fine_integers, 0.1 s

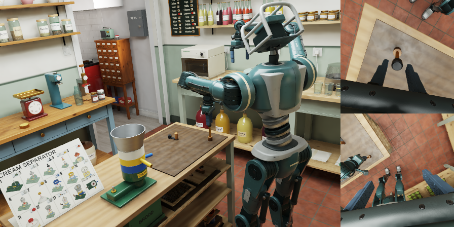R 476 -203 510, 0 0 -100, 0 -100 0, 110. L 494 49 140, 0 -1 -100, -53 85 -1, 40. Base. Camera -927 1072 870, 83 -43 -35, -49 -86 -10
47627,-20305,51005,-31412,10,-5,11000,49392,4899,14022,8635,-30200,131,4029,0,0,0

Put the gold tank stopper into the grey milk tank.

47621,-20299,51009,-31411,10,-6,11000,49396,4901,12889,8633,-30215,139,4029,24,12,1
